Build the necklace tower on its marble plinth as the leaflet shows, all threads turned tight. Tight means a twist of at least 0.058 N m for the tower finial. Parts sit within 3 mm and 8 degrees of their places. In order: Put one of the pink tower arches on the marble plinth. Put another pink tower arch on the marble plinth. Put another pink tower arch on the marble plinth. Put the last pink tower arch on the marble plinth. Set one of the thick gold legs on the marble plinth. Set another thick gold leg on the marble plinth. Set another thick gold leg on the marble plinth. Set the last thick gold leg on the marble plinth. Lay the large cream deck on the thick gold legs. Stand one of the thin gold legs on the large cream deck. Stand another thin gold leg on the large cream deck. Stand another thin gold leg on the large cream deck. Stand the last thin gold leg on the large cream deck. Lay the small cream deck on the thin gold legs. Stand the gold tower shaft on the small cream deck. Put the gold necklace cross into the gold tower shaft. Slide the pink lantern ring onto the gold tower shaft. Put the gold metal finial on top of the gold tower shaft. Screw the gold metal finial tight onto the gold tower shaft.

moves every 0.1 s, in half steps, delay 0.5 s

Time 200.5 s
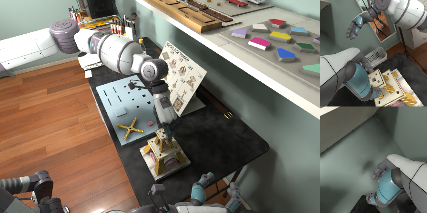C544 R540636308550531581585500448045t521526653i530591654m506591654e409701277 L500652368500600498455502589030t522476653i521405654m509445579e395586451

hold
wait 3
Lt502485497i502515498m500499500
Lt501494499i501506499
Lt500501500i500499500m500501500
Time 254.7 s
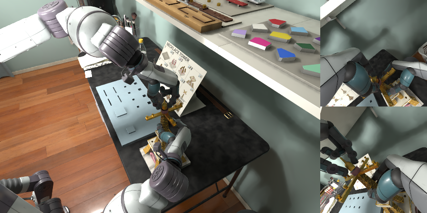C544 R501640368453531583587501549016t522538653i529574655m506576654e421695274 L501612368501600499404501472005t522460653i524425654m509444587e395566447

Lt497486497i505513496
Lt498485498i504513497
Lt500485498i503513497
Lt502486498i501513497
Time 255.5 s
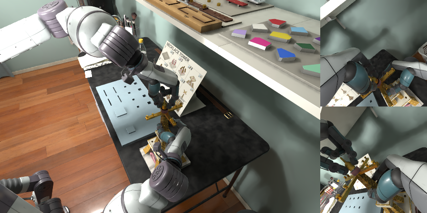C544 R501640368453531583587501549016t522538653i529574655m506576654e421695274 L501612368501600499404501472000t513455653i533429655m509444587e395566447

Lt504506500i497494500
Lt510508500i490493500
Lt514507500i487494500
Lt511503499i490498499
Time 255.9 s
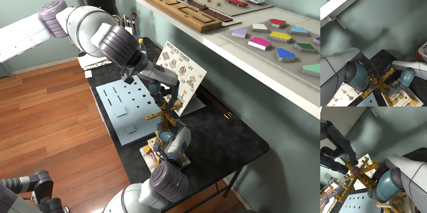C544 R501640368453531583587501549016t522538653i529574655m506576654e421695274 L501612368501600499404501472000t509454653i537431655m509444587e395566447

Lt506496499i495504499
Lt502490498i499510498
Lt502487498i501513498
Lt499489498i502512497
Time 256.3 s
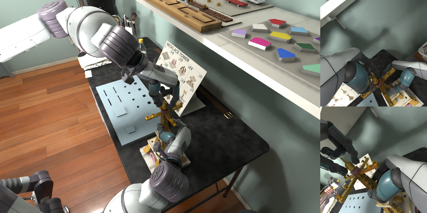C544 R501640368453531583587501549016t522538653i529574655m506576654e421695274 L501612368501600499404501472007t514461653i532423655m509444587e395566447

Lt498489497
Lt497489497i503512496
Rt502524492i500483493 Lt498488497i504512496
Lt498487497i505512496
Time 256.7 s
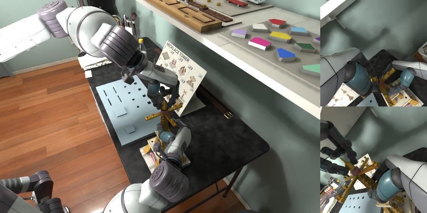C544 R501640368453531583587501549016t522538653i529574655m506576654e421695274 L501612368501600499404501472005t523460653i524425654m509444587e395566447

Lt498486498i504512497
Lt499485498i503513497
hold
Lt502486498i500513496
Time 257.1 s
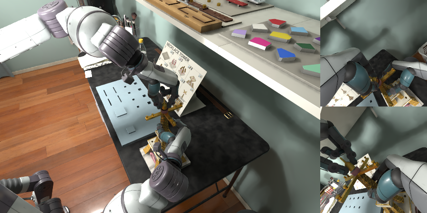C544 R501640368453531583587501549016t522538653i529574655m506576654e421695274 L501612368501600499404501472003t519459653i526426655m509444587e395566447

Lt497499500i503501500
Lt496502500i505498500
Lt497503500i504496500
Lt501506500i499494500
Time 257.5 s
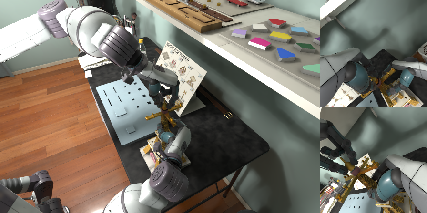C544 R501640368453531583587501549016t522538653i530574654m506576654e421695274 L501612368501600499404501472000t512455653i533429655m509444587e395566447

Lt508508500i493493500
Lt513508500i487493500
Lt513506500i488495500
Lt508499499i493501499
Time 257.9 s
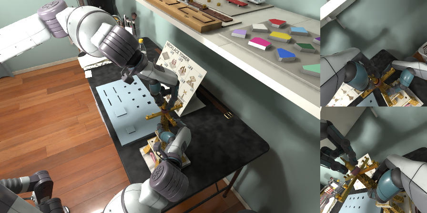C544 R501640368453531583587501549016t522538653i530574654m506576654e421695274 L501612368501600499404501472000t507454653i538430655m509444587e395566447

Lt504492498i498509498
Lt502487497i501513497
Lt499488498i502513498
Lt498488498
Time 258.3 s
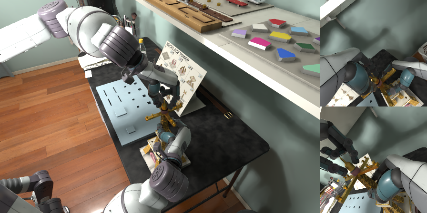C544 R501640368453531583587501549016t522538653i530574654m506576654e421695274 L501612368501600499404501472009t517462653i529422655m509444587e395566447

Li503512497
Lt499487497i503511496
Lt499487497i504512496
Lt499486497i504512496
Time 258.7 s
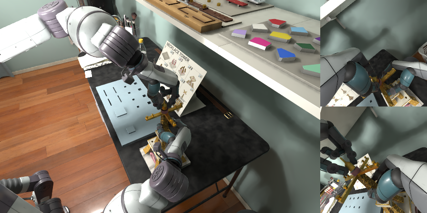C544 R501640368453531583587501549016t522538653i530574654m506576654e421695274 L501612368501600499404501472004t523460653i524425654m509444587e395566447

Lt500485498i504512497
Lt501486498i502513497
Lt502486498
Lt497498500i502502500
